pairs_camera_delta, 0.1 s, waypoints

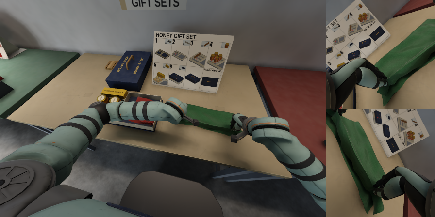R 325 87 501, 21 57 79, 5 -81 58, 0, tips 13 31 104, 20 40 105, 4 39 106. L 104 39 547, 17 60 78, -29 79 -54, 0, tips 12 -32 106, 18 -41 105, 4 -41 106. Base. Camera 511, -4 -58 -81

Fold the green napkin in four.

R: position x=+1 y=+1 z=+4 thumb thumb_x=+0 thumb_y=+5 thumb_z=-2 index index_x=-2 index_y=+1 index_z=+0 middle middle_x=-1 middle_y=+7 middle_z=+0 | L: position x=+1 y=+1 z=+4 rotation rx=+0.0 ry=-0.1 rz=+0.0 thumb thumb_x=+1 thumb_y=-6 thumb_z=-4 index index_x=+0 index_y=-3 index_z=+0 middle middle_x=-1 middle_y=-6 middle_z=-1 | base forward=+0 left=-1 turn_left=+0.0
